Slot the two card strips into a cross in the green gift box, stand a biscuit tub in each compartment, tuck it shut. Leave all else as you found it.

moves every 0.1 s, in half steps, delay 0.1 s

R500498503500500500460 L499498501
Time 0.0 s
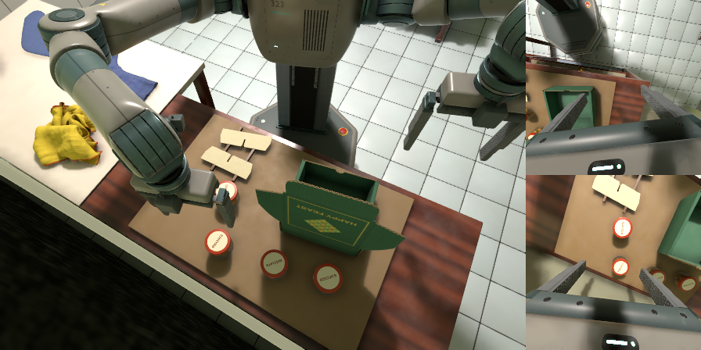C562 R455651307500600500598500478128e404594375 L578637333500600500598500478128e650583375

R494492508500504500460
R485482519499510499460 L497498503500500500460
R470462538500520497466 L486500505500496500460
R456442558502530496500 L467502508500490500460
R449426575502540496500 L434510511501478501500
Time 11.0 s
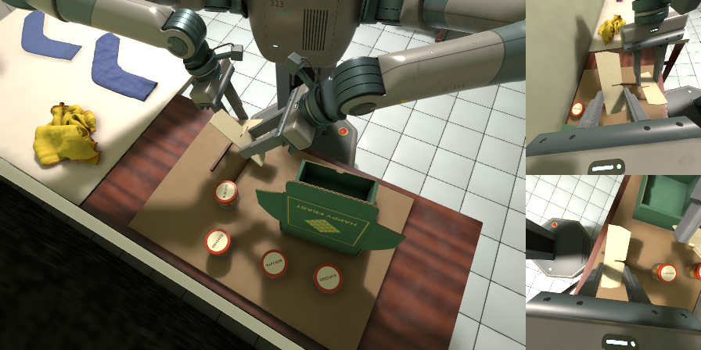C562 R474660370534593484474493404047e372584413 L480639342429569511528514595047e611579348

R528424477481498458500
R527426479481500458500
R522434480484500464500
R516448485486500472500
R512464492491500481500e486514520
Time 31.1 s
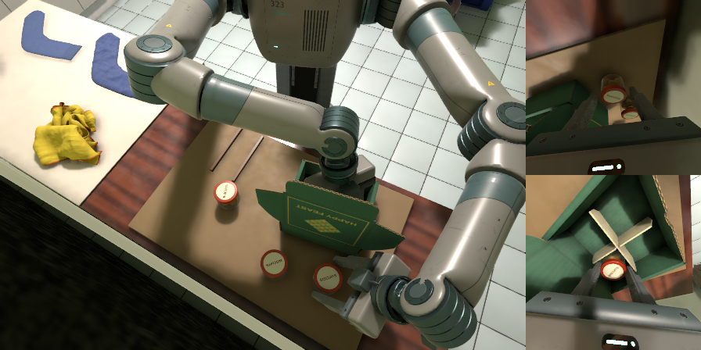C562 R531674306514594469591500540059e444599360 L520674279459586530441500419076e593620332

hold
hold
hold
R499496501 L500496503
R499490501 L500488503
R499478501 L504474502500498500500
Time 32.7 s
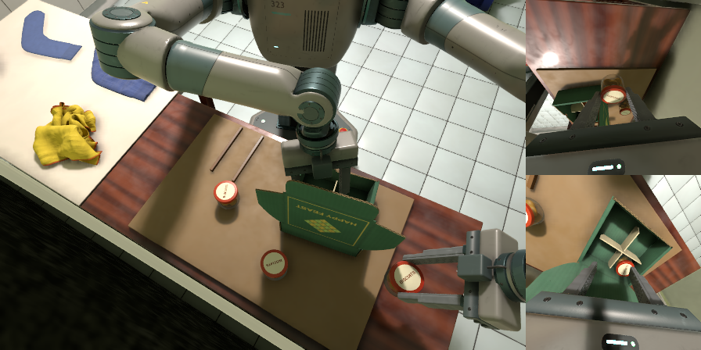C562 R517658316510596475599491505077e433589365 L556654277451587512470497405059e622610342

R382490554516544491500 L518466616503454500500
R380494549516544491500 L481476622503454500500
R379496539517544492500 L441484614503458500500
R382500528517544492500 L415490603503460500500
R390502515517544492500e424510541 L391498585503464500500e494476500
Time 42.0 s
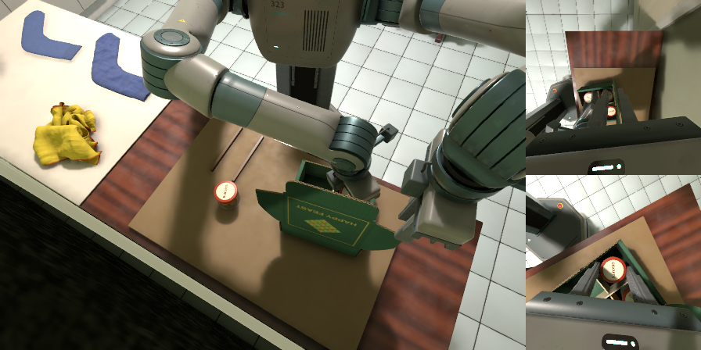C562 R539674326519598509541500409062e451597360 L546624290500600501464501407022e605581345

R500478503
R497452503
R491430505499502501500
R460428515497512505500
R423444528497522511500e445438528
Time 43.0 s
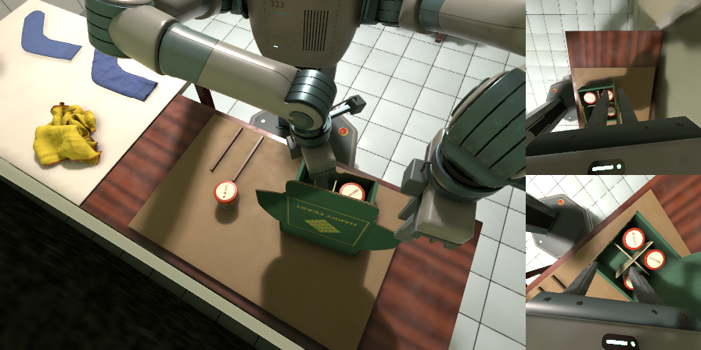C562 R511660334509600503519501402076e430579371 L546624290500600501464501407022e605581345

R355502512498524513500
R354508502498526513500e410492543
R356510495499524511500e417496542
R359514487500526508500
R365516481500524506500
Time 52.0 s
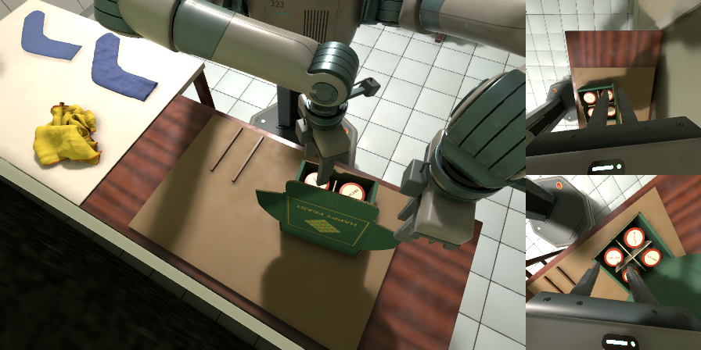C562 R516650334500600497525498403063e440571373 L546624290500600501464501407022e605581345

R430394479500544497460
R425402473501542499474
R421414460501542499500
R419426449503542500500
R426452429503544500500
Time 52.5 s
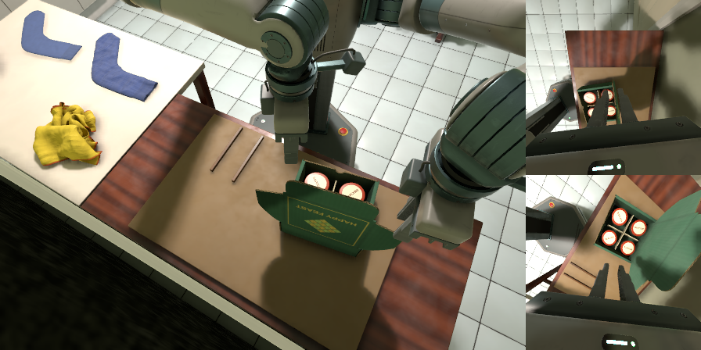C562 R500626327500600497490497401022e432561382 L545624290500600500464500407022e605581345

R438474419503540500500
R459500427503532500500
R476512446503522500500
R490512471
hold
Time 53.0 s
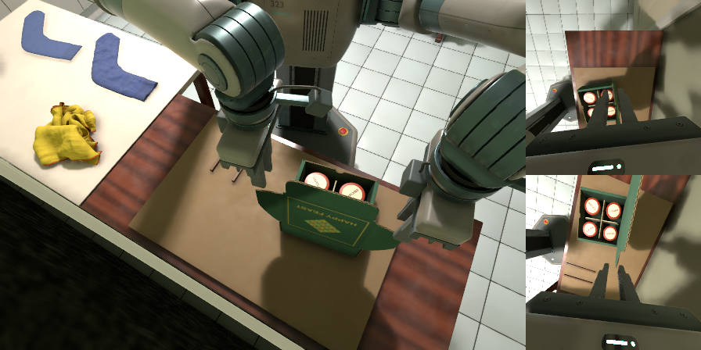C562 R489623313501600500466501406022e434565378 L545624290500600501464501407022e605581345

hold
R499500501499500501500
hold
L499500501
R500506503e504500499 L499506501
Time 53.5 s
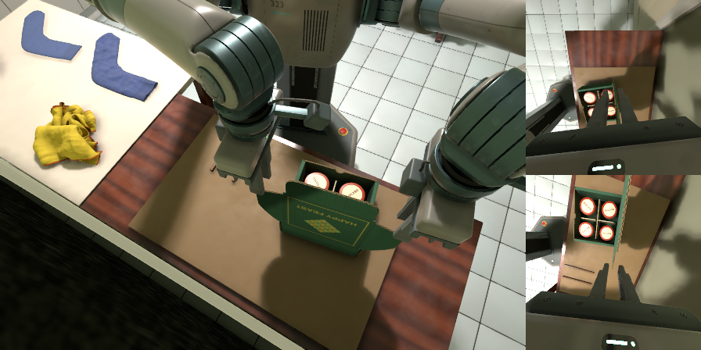C562 R489624311500600500465500406022e435566377 L545624290500600500464500407022e605581345

R498516504500502500500 L499516501
R500532503 L500532503
R500546503 L500544503
R499554501 L499552501
R499554501 L497552503
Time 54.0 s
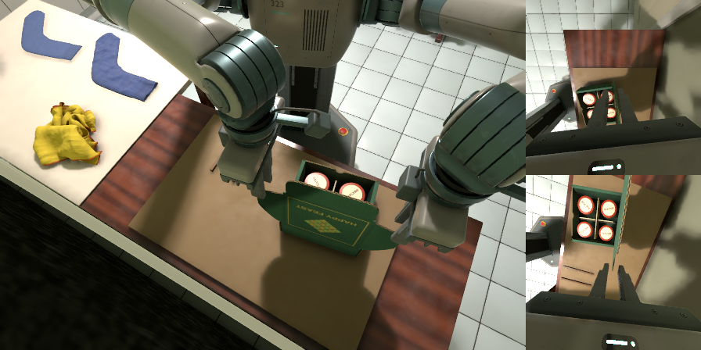C562 R489630311500600501464500407022e434567376 L546630290500600500464500407022e607585344

R497542503 L498542504
R498530504 L498528504
R498514504
L498504504
hold
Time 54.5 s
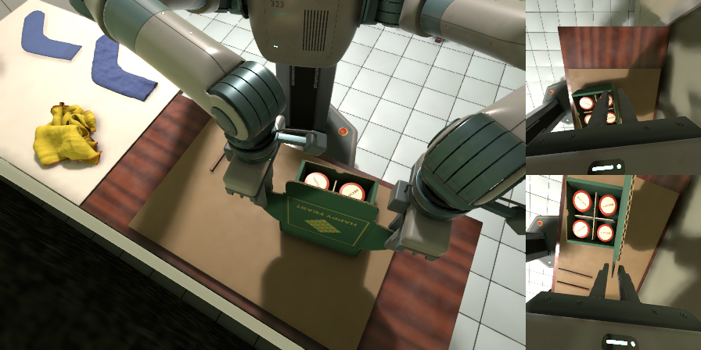C562 R489638311500600500464500407022e432570375 L546638290500600501464501407022e609588343

R499498501499500499478 L499498501500500500478
L499498501
hold
hold
R500498503500502500500 L498498504499498499500
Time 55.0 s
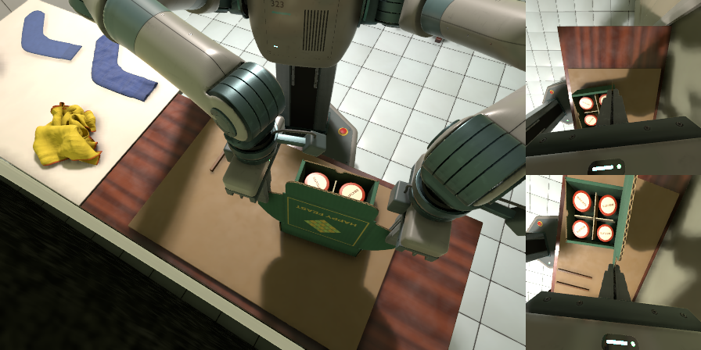C562 R489638311500600500464500407002e432570375 L546638290500600501464501407001e609588343

R500498506500506500500 L500498506499494499500e496494501
R501498507499514501500 L500498508499486499500
R504498510499526501500 L499498511499476499500
R504498513500536500500 L501498516499464499500
R508498515500542500500 L500498518499458499500
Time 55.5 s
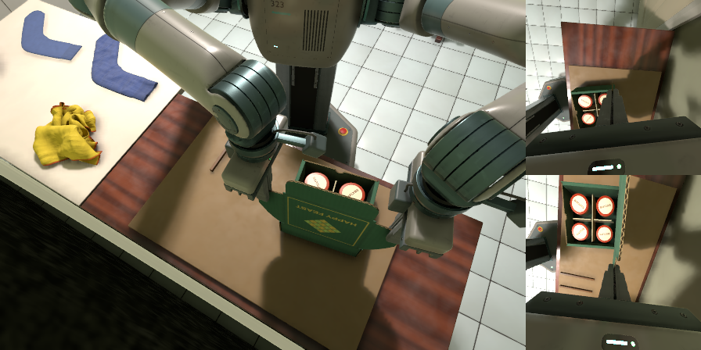C562 R490638313500600500452500412002e432569376 L546638291500600500476500403001e610587344

R508498515500546500500 L500498518500454500500
R511498515500548500500e515482508 L499498520500454500500
R511498515500548500500 L498498518500454500500
R511498515499548501500 L496498520500454500500e503488506
R512498513499546501500 L495498521500452500500e501486507
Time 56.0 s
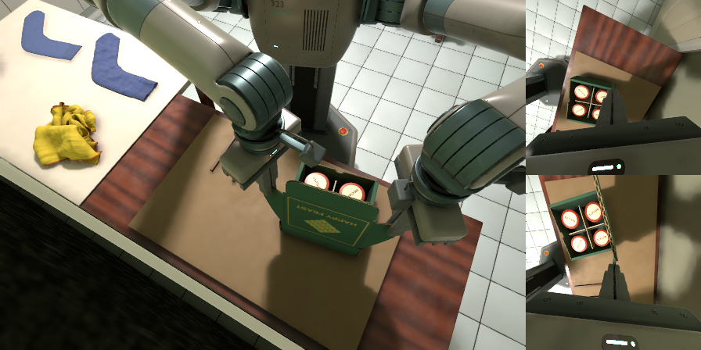C562 R492638315500600500428500430002e434565378 L546638294500600500506500400001e612586345

R512498513499546501500 L495498521499452499500
R514498512497546500500 L493498519499452499500
R515498511497548500500 L492498521499454501500
R515500511497548500500 L492498521499454501500
R516500509497546500500 L492498521499454501500
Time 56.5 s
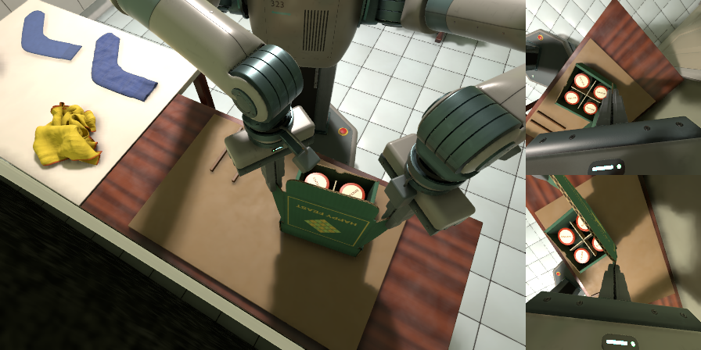C562 R495638317499600499409499459002e436561380 L546638298499600499540499408001e614583347

R516500509497546500500 L490498519499454501500
R516500509497546500500 L489500521499454501500e500488506
R516500509494546500500 L488500519497454503500
R516500509494546500500 L488500519497454503500
R518500508494546500500e533478513 L488500519496454504500
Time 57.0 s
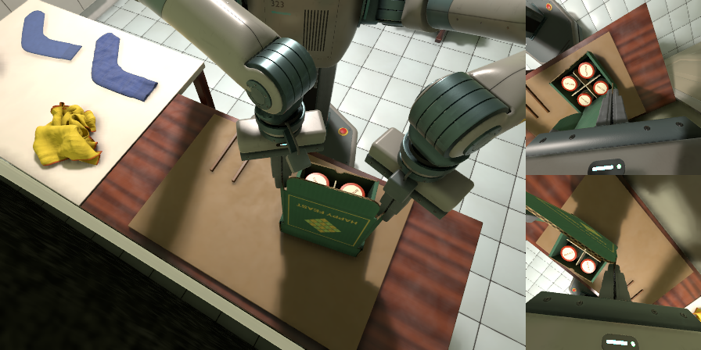C562 R499638319498600496400498496002e442556383 L544638302498600496571498430001e616581349

R518500508494546500500 L486500518496454504500
R518502508492546500500 L486500518496454504500
R518502508492544500500 L486502518494456505500
R516504509487540501500 L488504519493458507500
R518508517479530503500 L494508524484468509500e530492521
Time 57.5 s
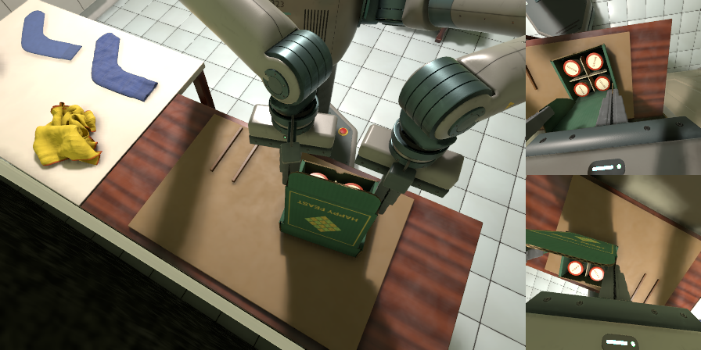C562 R503639320497600491404499529002e449550387 L541639305496600491591499458001e618579351

R516514526471520507500 L503514530474480513500
R515522535463510512500 L509520537467492514500
R515526538460504515500e564446566 L513526539460496515500
R512530537458500516500e573454563 L512530537460500515500
R512532537458500516500e583464557 L511532536460500515500
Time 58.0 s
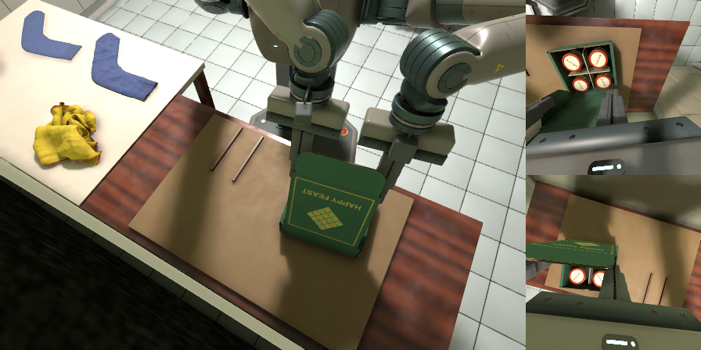C562 R506643325488594469407501538002e457541397 L543643311488594469594501466001e630580358

R509534535458500516500e596474553 L511534533460500515500
R509534535460500515500e605484548 L510534532461500513500
R507528529468500512500e592496536 L508528527468500510500
R505520520477500507500e568502522 L505520520478500509500
R502510511487500504500e538504509 L499510511
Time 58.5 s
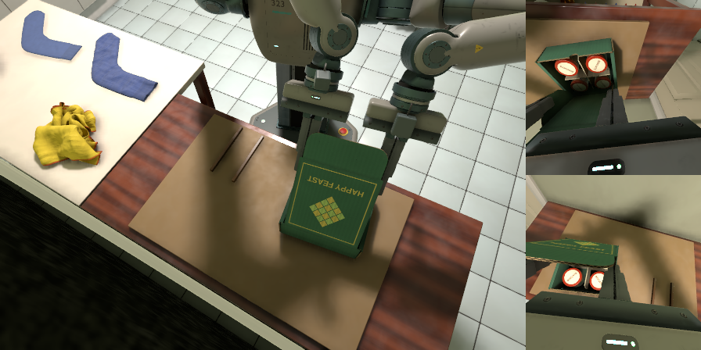C562 R508650332478580444407500537002e477535410 L545650318478579443594501465001e643587364

R500504506 L497502505496498501500
hold
hold
hold
R499498501499500499520
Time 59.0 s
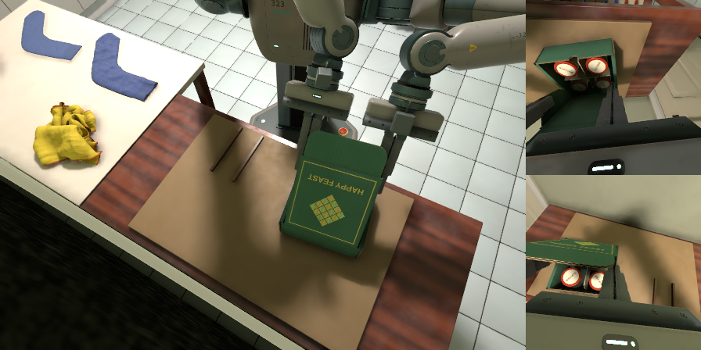C562 R508651333477577441407501537002e482535411 L545651318477577440594501466001e644589365

hold
R499498501
hold
R498496504
R504484513504500499500e471500489
R508468527509500498500e435498478
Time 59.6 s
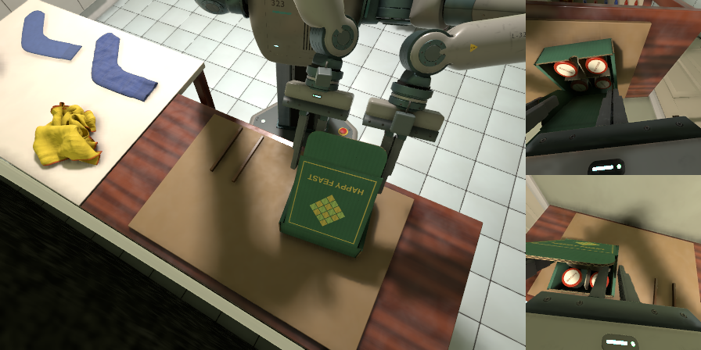C562 R509651333478577440407501537022e481535411 L545651319477577441594501466001e644589365

R517440546519500494500e389500466
R522416564527500492478e378498475
R527400569535500488500
R531394564539500487500
R528398534539500487500
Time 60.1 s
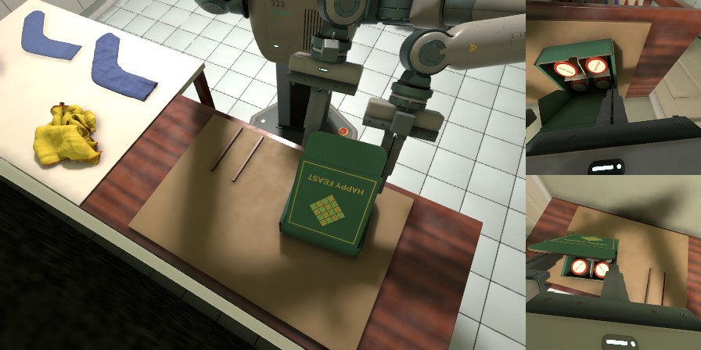C562 R513638342481586452407500537000e462534408 L545651319477577441594501466001e644589365

R524406497536500486500
R518420454532500488500
R518436427528500489500
R518474425519500491500
R523510436512500495500
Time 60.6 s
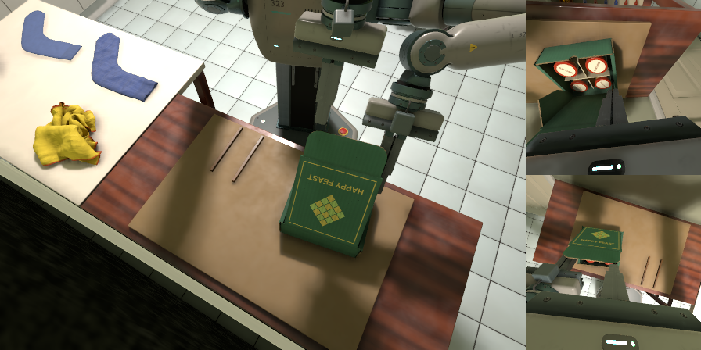C562 R518619340490596475407500537000e452540400 L545651319477577441594501466001e644589365

R522540459
R522548477 L499500501
R514538495
R508524506 L499500501500500500524
hold
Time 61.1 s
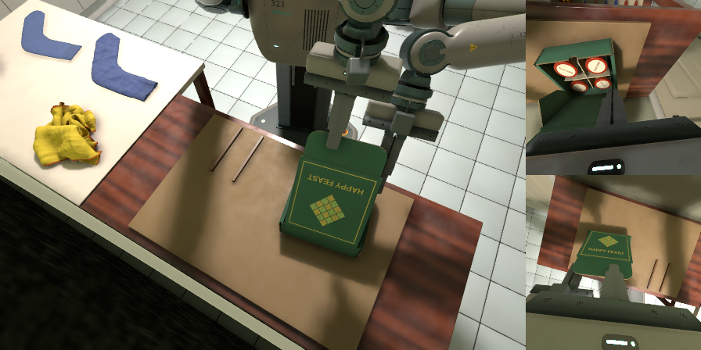C562 R523626331492598481407500537000e458547390 L545651319477577441594501466001e644589365

hold
hold
L498498504
L504504513504500499500
L511512525512500495500
L531518534519500491500
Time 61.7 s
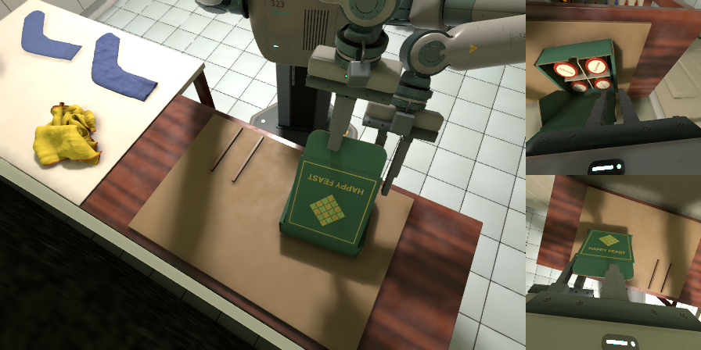C562 R523626331492598480407500537000e458547391 L546652319478578442594501466025e645589365

L548520532523500490500
L566512511517504492500e552524542
R501500504 L570500485510508496500
R502506509 L549492467504520502500
R505514517 L519490459501530504500
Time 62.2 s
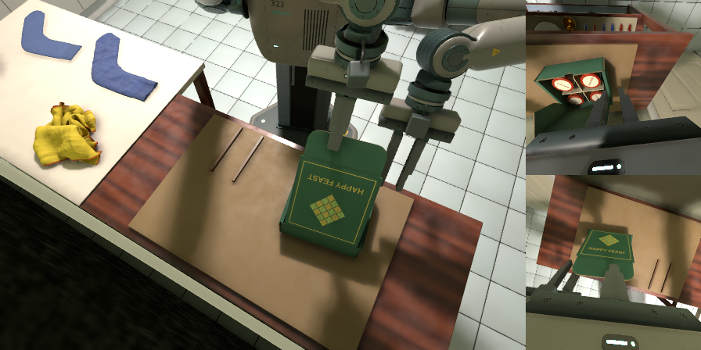C562 R523627331492598480407500537000e458547391 L558654321480586452593501463025e654594373

R508530530 L491490454500540506500
R512542540 L477490453500544506500
R514554546 L473490455500546506500
R516558548 L473492457500546506500
R514564546 L468492459500546506500
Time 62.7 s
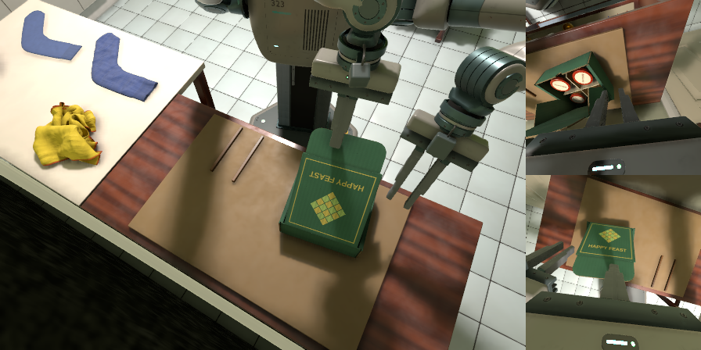C562 R526635338492598480407500537000e459546391 L556653311463585462577505437025e656600373

R513566542 L462494464500546506540e476502470
R511568536e525510491 L439498477500544506540
R510570532e526512490 L415504493500542506540
R508570527e526514487 L389514508500540506540
R504570523e525518483 L373518517500540506540
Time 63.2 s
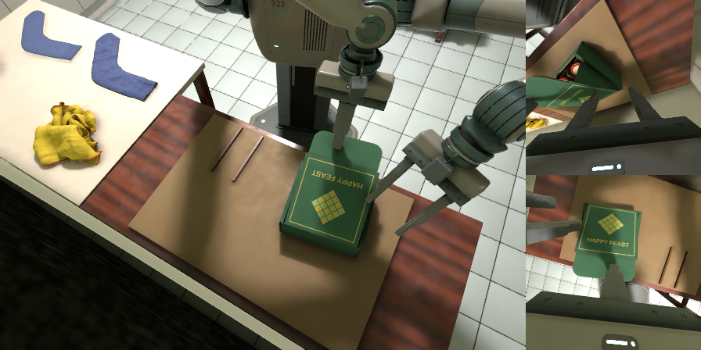C562 R529649346492598480407500537000e464548390 L544653306450583477552508415086e648599364

R502556517 L366520524500540506514
R501540513 L368520524501536507500
R501522507 L390516521500530506500
L420510515500522506500e444508459
L456504510e470504479
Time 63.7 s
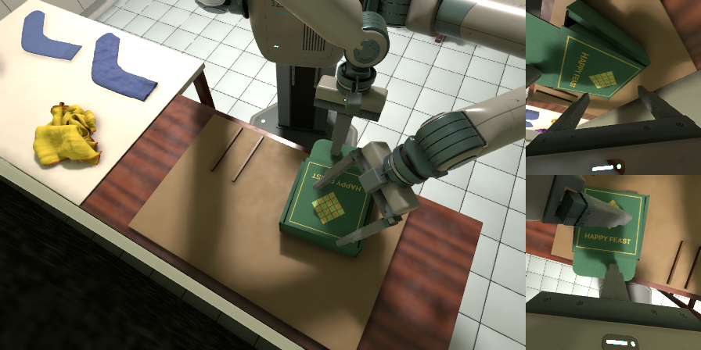C562 R530660348492598480407500537000e467550388 L517658309442581493527510404115e632600350

R500498503
hold
hold
hold
L498504504
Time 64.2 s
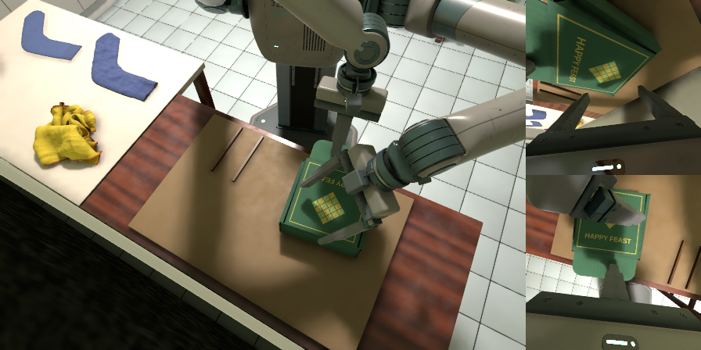C562 R530660348492598480407500537000e467550388 L514658310441581494524511403115e630600349

L498510504
R500502506 L500522506497500500500
R500508508 L500530506496498501500
R501518516497498500500 L500534506496498501500
R503528521496498501500 L498528507496498501500
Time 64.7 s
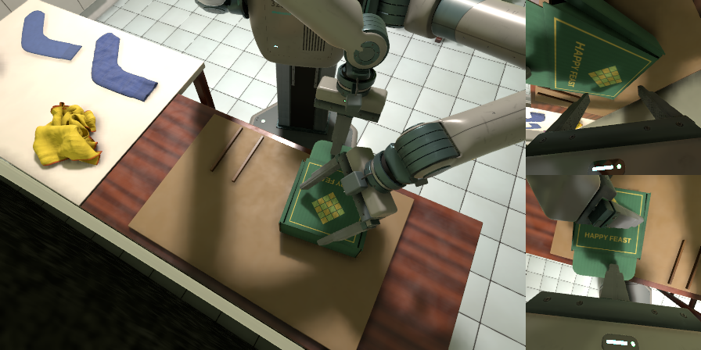C562 R530661349492598480407500537000e468550388 L514663311441580493524509403115e631602349

R503534524494498503500 L500520506
R503538524494498503500 L500510506
R502542517494498503500
R500548508494498503500e529518487
R496550498494500503500e513534470 L499500501
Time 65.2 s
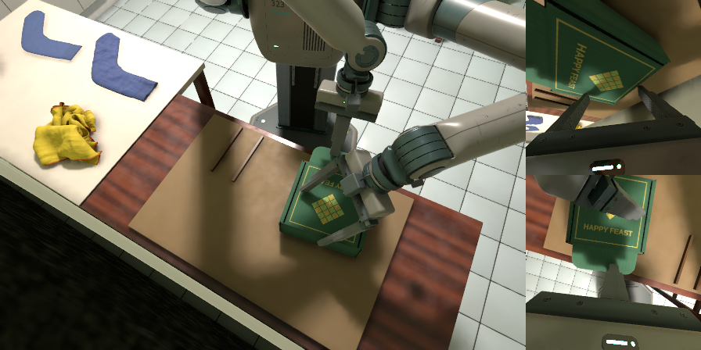C562 R531669353491596475407500535000e475550389 L514666311441580491525508403115e632604349

R493548490e494546454
R492540485e483548451
R492530485e482540459
R497516497e489526475
R501506510e498510491
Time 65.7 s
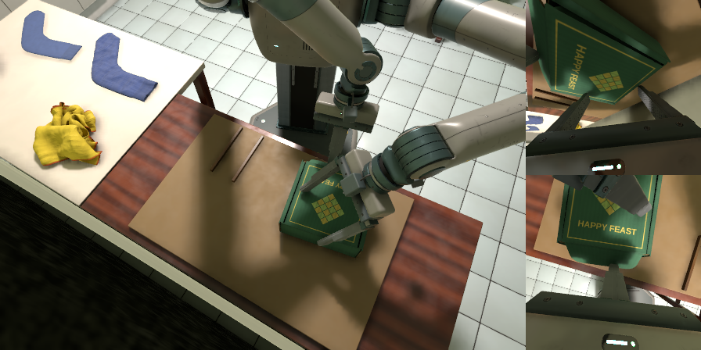C562 R530676351490596474407500536000e473557383 L514666311440580492525508403115e632604349

R504500523
R510492532
R509490535
R510494529
R502502514
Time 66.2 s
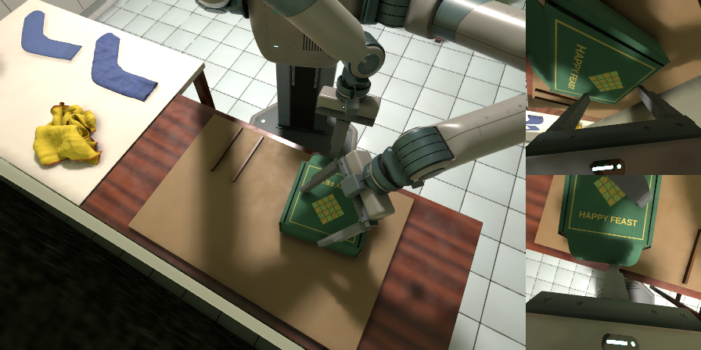C562 R532675356490596474407500536000e475555384 L514666311440580492525508403115e632604349

R497510500
R495508491
R493504490
R496498490 L497494503512500495500
R493494490 L498490504523500490500
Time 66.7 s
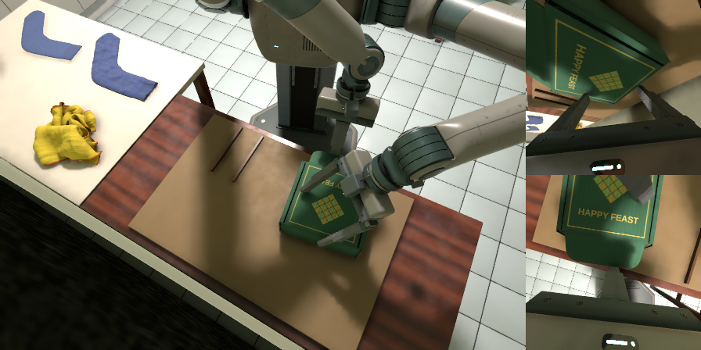C562 R532677355490596474407500536000e475556384 L514666311441580492525508403115e632604349

R491490481501500499500 L497488503532500488500
R489484475503500497500 L497488503535500488500e453492475
R487480471507500496500 L499488501535500488500
R486474470507500496500 L499488501533500486500
R487468471510500496500 L497490500532500488500
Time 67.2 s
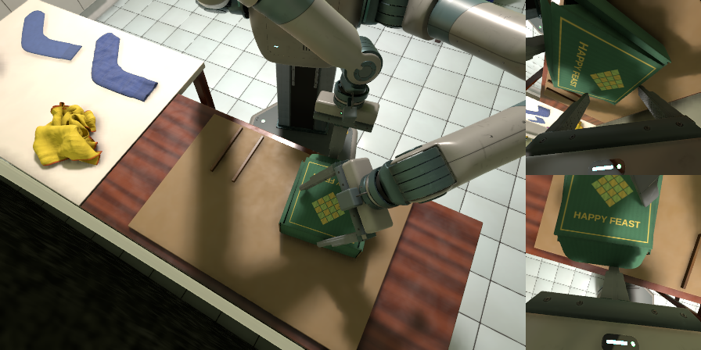C562 R530675351491597477407500536000e471557382 L514664311448585511526528408115e624602345

R489464475510500496500 L496490501530500489500
R490462480510500496500 L496490501529500490500
R491462481512500495500 L497492500526500490500
R491470481513500494500 L497492500522498491500
R491480481516500494500 L497494500517498492500
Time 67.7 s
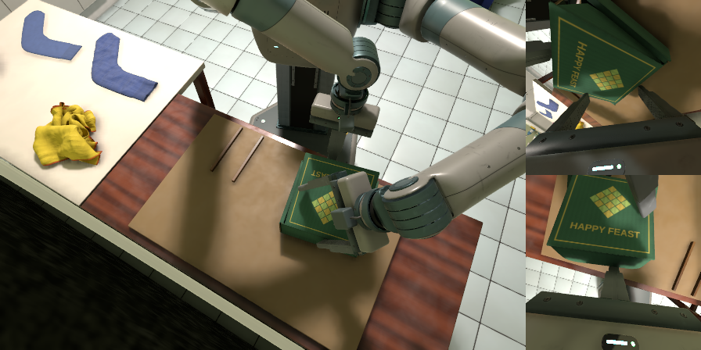C562 R528668346494599485407500536000e462560379 L513662310455584529529545415115e614602340

R491490481516500494500 L497496500512498495500
R492494485513500494500
R495496491
R497498497503500497500
hold
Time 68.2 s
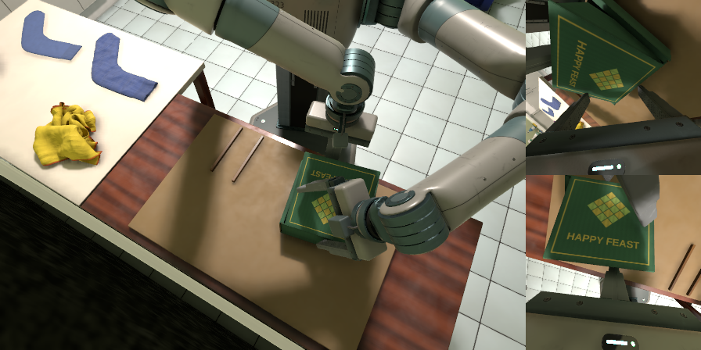C562 R527666343498600495406500535000e455565375 L513662309457584534531549419115e609603338

hold
R497498500504498499500 L498500504499500501500
R497500500506496497500 L500502506494500503500
L500506506488498505500e521496508
R499500501 L501508507484498506500
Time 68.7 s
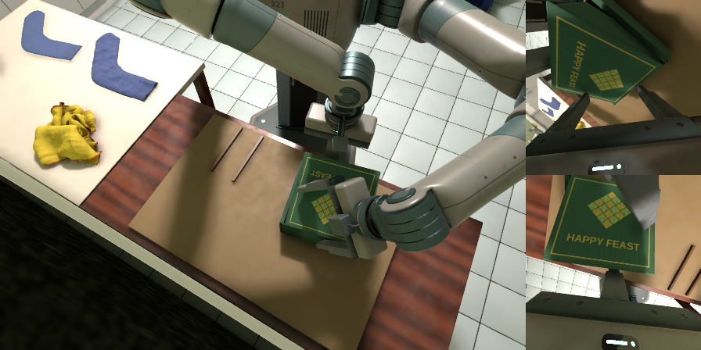C562 R527666343499600498406500534000e454567374 L513662309456584533530548417115e610603339

L501510507481498506500
R500498503500500500500 L502512509478498506500
L501514507478500506500
L500514508478500506500
L500510508483500505500
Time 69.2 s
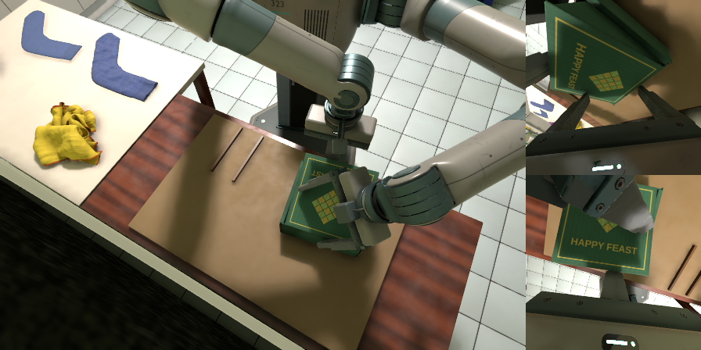C562 R527666343499600498406500534000e454567373 L514664310450585519529536411115e619602342

L500504506487500504500
R501496507 L500498503491502502500
R502494517 L499492501
R503486530
R498476542500500500540 L499494501497500500500
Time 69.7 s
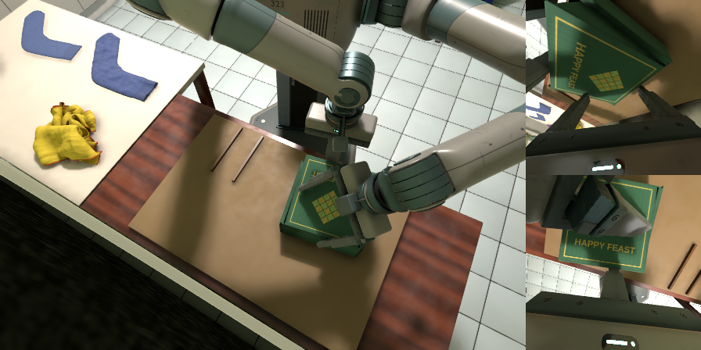C562 R527666345499600498406500534000e454566374 L514664311449585513528531409115e622602344

R486458547500500500540 L499498501496500501500
R472444549500500500540 L499500501491500502500
R461434546500500500540 L499506501486500505500
R455432546500500500540 L499510501478500506500e522500513
R455432546500500500532 L500514503475500509500e527500516
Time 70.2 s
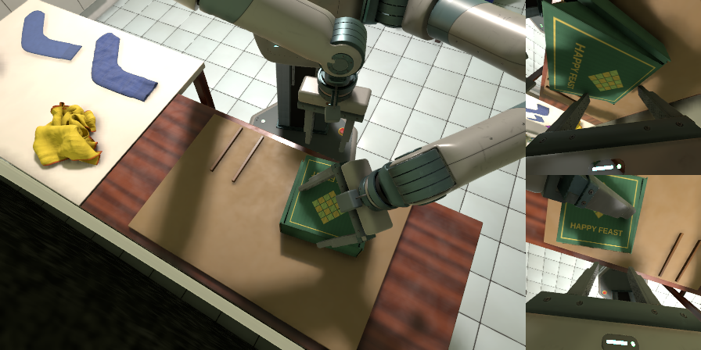C562 R522654354500600498406500534080e446558381 L514665310446584507527525407115e625602345

R457434544 L500512503473500508500e529500517
R465446536 L500510503473500508500
R473460527 L500510503474500507500
L499508501480500507500
R493490507 L499506501486500505500
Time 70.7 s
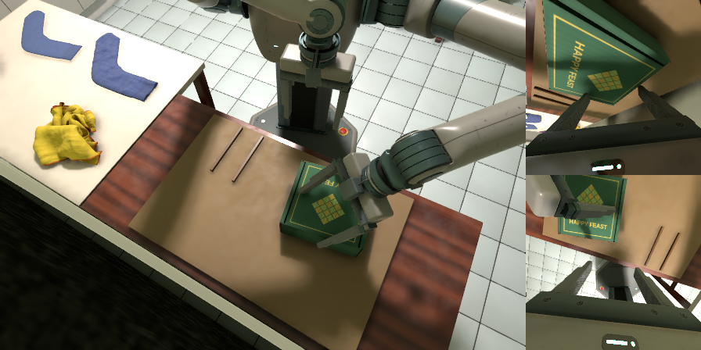C562 R515644361500600498406500534100e438552388 L514667311441580491526509404115e631603349

L499504501491502502500
L499500501
L499492501
L500480500
L503456497
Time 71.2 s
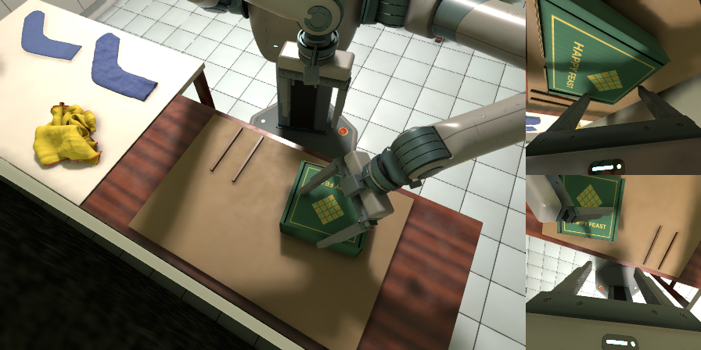C562 R515644361499600498406500534100e438552388 L514666310440579489526506404115e632603350

L510434493
R498498504 L530422489e517476519
L550420484e530480527
L566422481e538484533
L569426481
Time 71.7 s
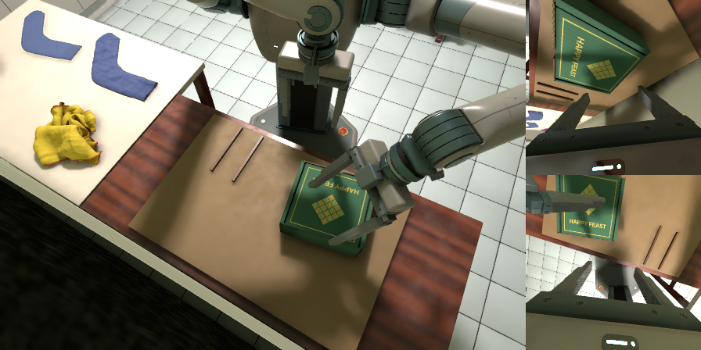C562 R515644361499600498406500534100e438551388 L521651307440579489526506403115e637598354

L559440485
L542456490
L522474494
hold
hold
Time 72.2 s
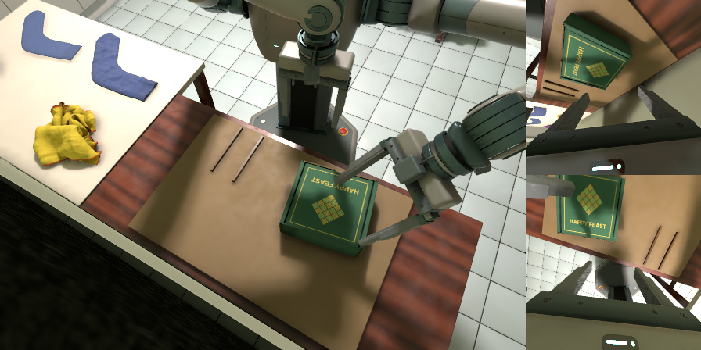C562 R515644361499600498406500534100e438552388 L530643305440579489525506403115e641598358

hold
hold
hold
hold
hold
